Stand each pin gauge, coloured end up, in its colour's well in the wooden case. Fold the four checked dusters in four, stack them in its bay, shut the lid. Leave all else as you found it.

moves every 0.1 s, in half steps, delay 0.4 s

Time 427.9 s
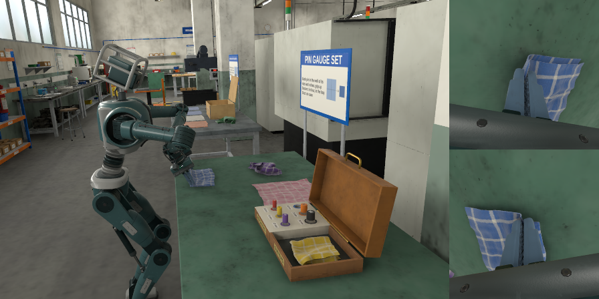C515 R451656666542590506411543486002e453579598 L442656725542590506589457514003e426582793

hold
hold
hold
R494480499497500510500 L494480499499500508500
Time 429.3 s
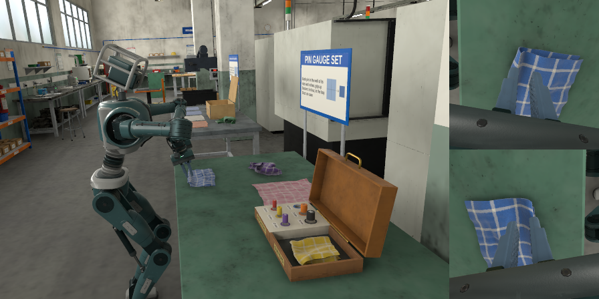C515 R449645666525597504405525484015e452570595 L439645725526596504595474514016e425574795

R499480516495472503500 L511478519502522506500
R499474520495464503500 L514474524502528506500
R501474519495464503500 L513476525502528506500
R501474519495464503500 L513476522503528508500e474472523
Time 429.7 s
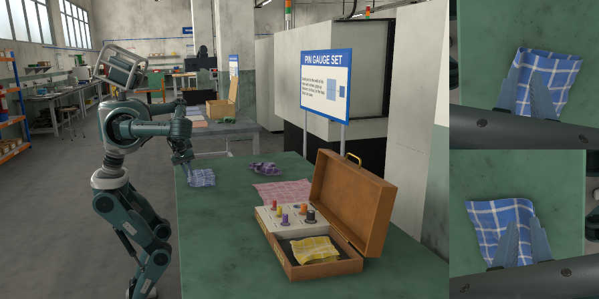C515 R448645666525597504405525483015e452569595 L439645725526597504596474514016e424573796

R501474519493466505500 L513474522505526507500
R500474517495466503500 L512474524503526505500
R500476517495466503500e501476516 L513474525502528506500
R498476518495464503500 L513476525502528506500
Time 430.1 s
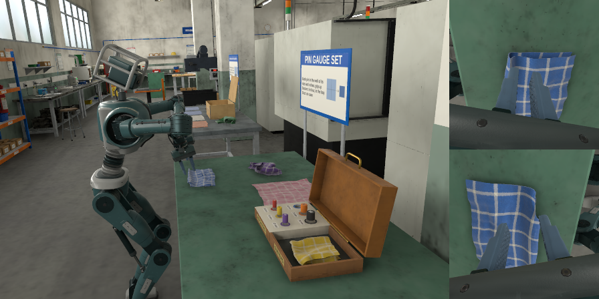C515 R449639671521598507413521456049e453564597 L443639730521598500597479492016e418568802

R501474519495464503500 L514476524503528508500
R500474517495466503500 L513474522505528507500
R500476517493466505500 L513474522503528505500
R500476517493464505500 L513474525502526506500
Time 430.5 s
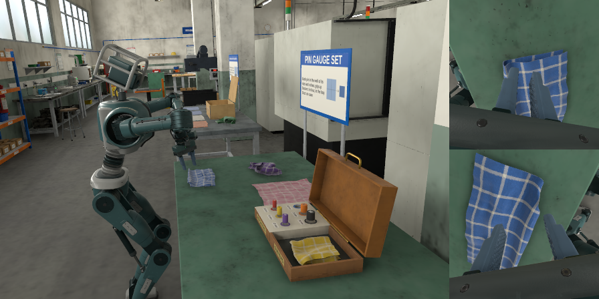C515 R449635674517598507424517437049e453559600 L445634735518598499595482474016e412564806

R501474519495464503500 L513476525503526508500
R500474517495466503500 L512474524503528508500
R500476517495466503500 L512474524502528506500
R500476517495466503500 L513474525503528505500
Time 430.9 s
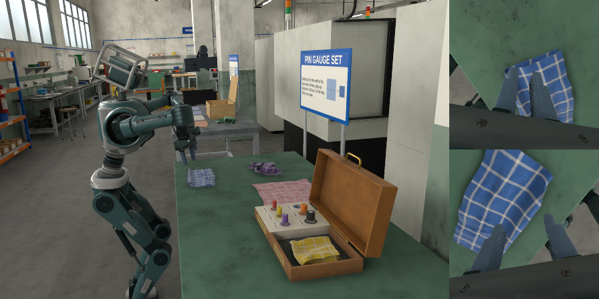C515 R449629678511599507445512417049e454557603 L449628740513599497587487453016e409562809

R500474517495464503500 L513476525503528505500
R500474517495464503500e502484520 L513474525503528508500
R500474517495466503500 L513474525503526508500
R500476517495466503500 L513474525503526505500
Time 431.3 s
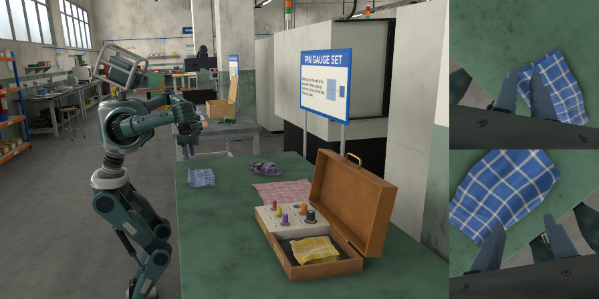C515 R449624682507600506465508407049e455554606 L451624745508600497578492438016e406561810

R501476516495466503500 L513476525503528505500e496484498
R501474516493464505500 L514474524502528506500e497488500
R500476514495466503500 L513476522502526506500e500490497
R500486510497480502500 L508486514502516503500e502498499
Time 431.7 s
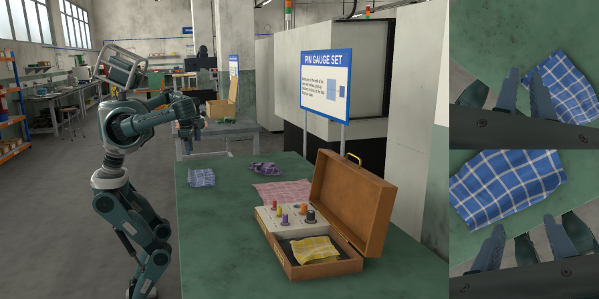C515 R449618685503600504490504401049e455552611 L454618750504600498565496424016e405559810

Le502500499
hold
R500500500
R503506498
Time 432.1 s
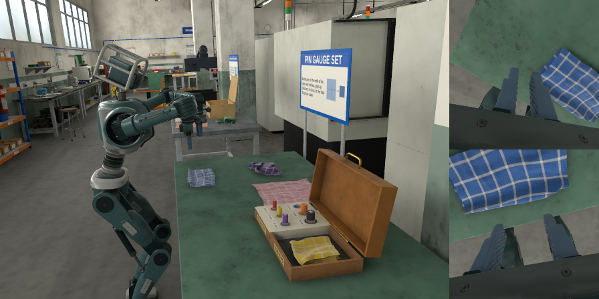C515 R449613689500600500514500401049e456551615 L457613755500600499549500413016e405557810

R515534480502500499500
R529564461
R536580450503502500500
R536582450e493540451
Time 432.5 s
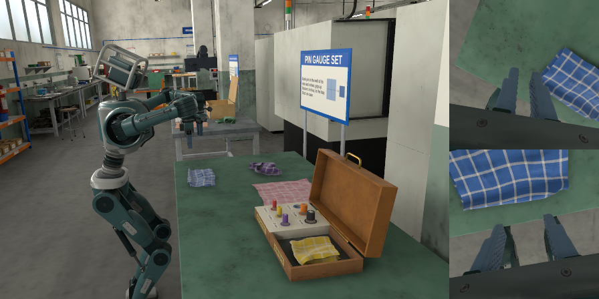C515 R449613689500600500515500401049e456551615 L457613755500600500548500412016e405557810

R534582452503500500500
R536580453503500500500
R537582452503502500500
R536578453502502499500
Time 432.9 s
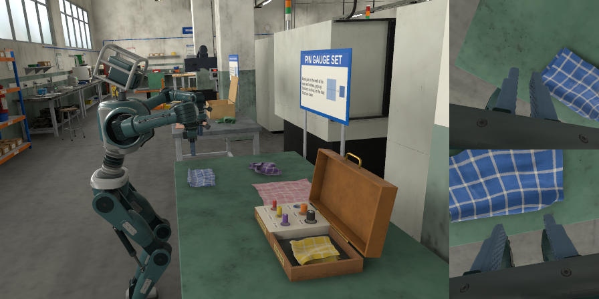C515 R455627681500600501514501401049e455560605 L457613755500600500548500412016e405557810

R523560470
R508542490
R500532500
R498530501
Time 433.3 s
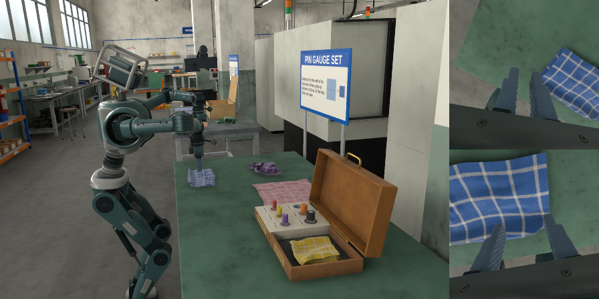C515 R462644670499600503514503401049e453569597 L457613755500600500548500412016e405557810

R501530502
R501530502
R500520500
hold
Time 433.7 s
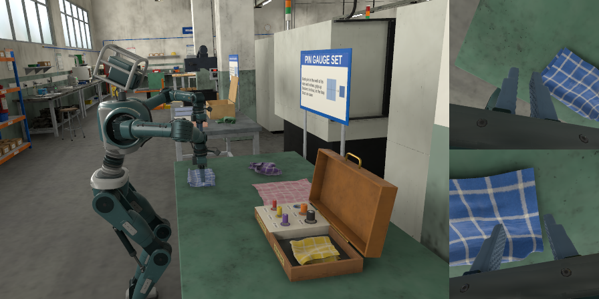C515 R464653667500600503514503401049e453573597 L457613755500600500548500412016e405557810

hold
hold
hold
R500502500
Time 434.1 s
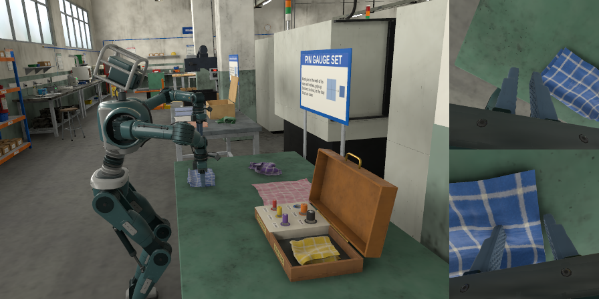C515 R464658667500600503514503401049e453575597 L457613755500600500548500412016e405557810

R500504500
R500508500
R500508500
R500506500
R501506502
R500508500
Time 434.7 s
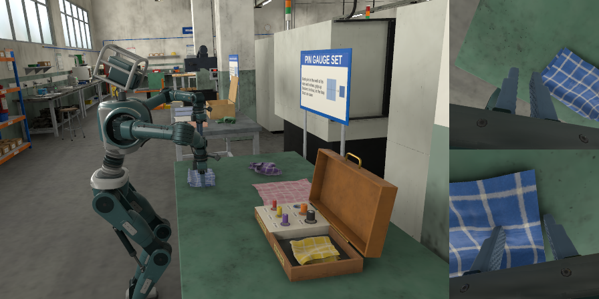C515 R464659667500600503514503401049e453576597 L457613755500600500548500412016e405557810

hold
hold
R500506500503500500460
R500506500503500500460
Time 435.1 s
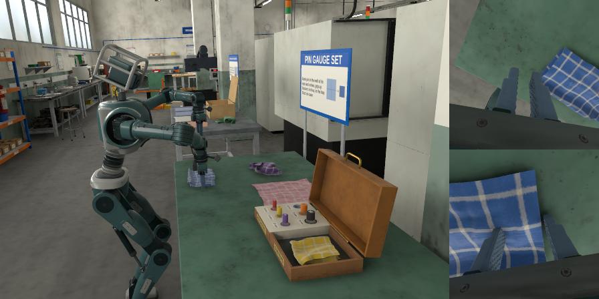C515 R464660668500600503514503401050e453576598 L457613755500600500548500412016e405557810

R501506502500500500460
R500506503500500500490
R500506500500500500490
R500506497500500500490
R499506498500500500490
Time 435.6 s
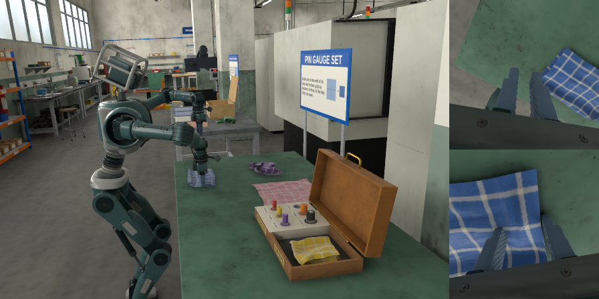C515 R464660667500600504514504401035e453576597 L457613755500600500548500412016e405557810

R499506498498500501490
R499506498498500501491
R500506497498500501493
R499508496500500500494
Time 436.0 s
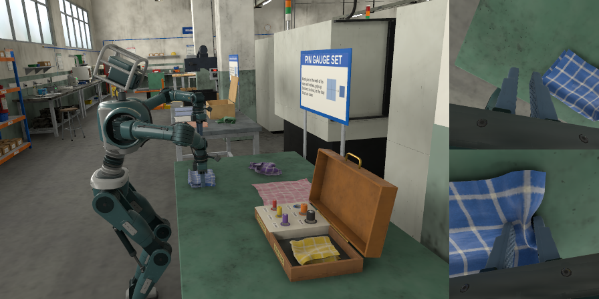C515 R464659668500600504514504401017e453576597 L457613755500600500548500412016e405557810

hold
R499506498
hold
hold
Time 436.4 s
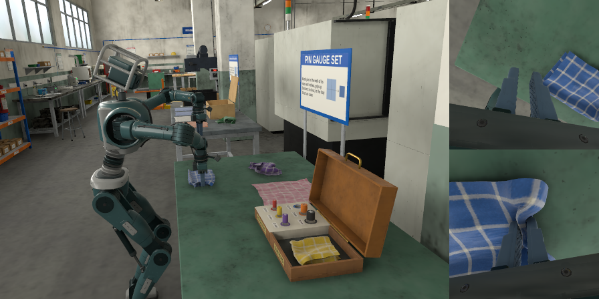C515 R464659668500600504514504401006e453576597 L457613755500600500548500412016e405557810

R499508498497500500490
hold
hold
R499506498
hold
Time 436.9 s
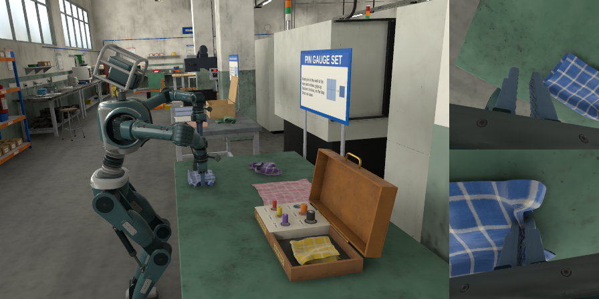C515 R464659668500600504514504401004e453576597 L457613755500600500548500412016e405557810

hold
R498504497
R497502495500500503500
R497498495
R498494497498502501500
R497484502
R499472508497500500500
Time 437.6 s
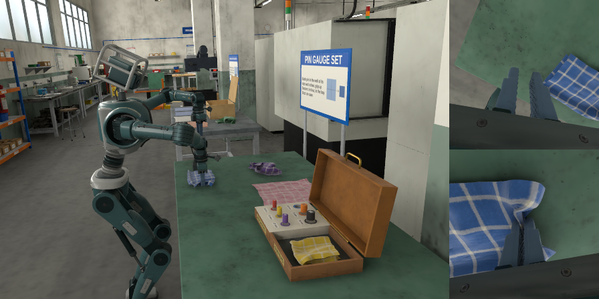C515 R464659668500600504514504401004e453576597 L457613755500600500548500412016e405557810

R498464511
R498464511496500501500
R498464511496500501500
R498468511
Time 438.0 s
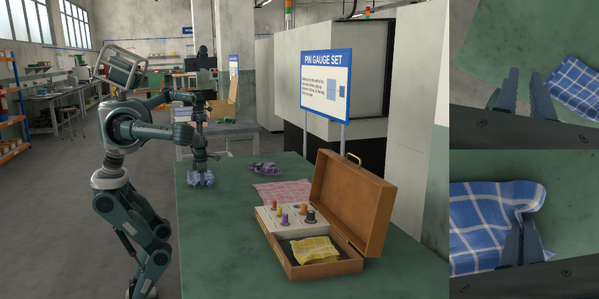C515 R463656668499600503513503401003e453575597 L457613755500600500548500412016e405557810

R499480508497500500500
R500494503
hold
hold
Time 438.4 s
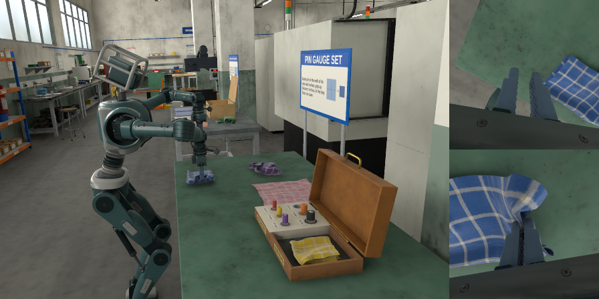C515 R463648670499600500514500401003e454571600 L457613755500600500548500412016e405557810

hold
R500478507
R499456516
R498444521500498500500
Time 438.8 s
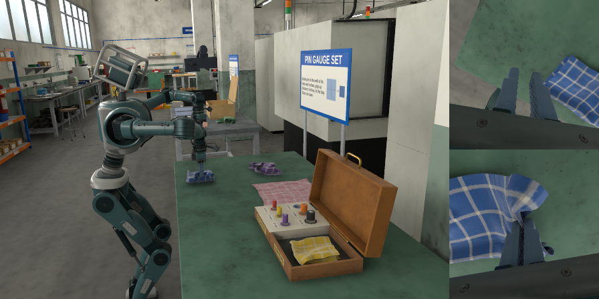C515 R463648671499600500514500401003e455570600 L457613755500600500548500412016e405557810

R497446519500498500500
R497446519
R497450517500498500500e501470512
R498470511
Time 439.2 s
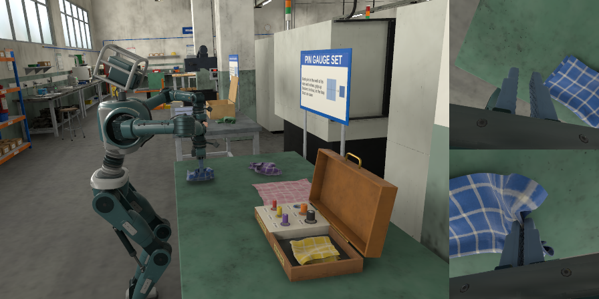C515 R463640674500600500514500401003e455567602 L457613755500600500548500412016e405557810

R501490504
L500500500
R500500500
hold
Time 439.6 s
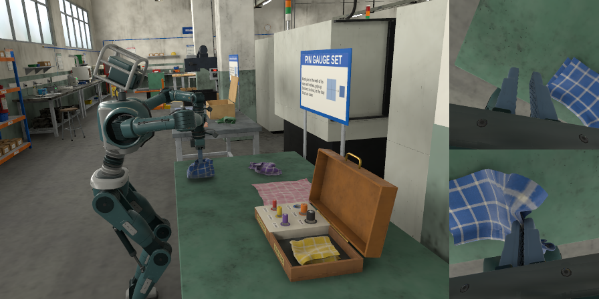C515 R462630677500600500515500401003e455562604 L457613755500600500548500412016e405557810

L500500500500500500540
R501486502 L500498497500506500540
R500462507 L501496494500516500540
R501444512 L501494492500522500540
R501440512 L501494492500524500540
R501442512 L500496493500524500540
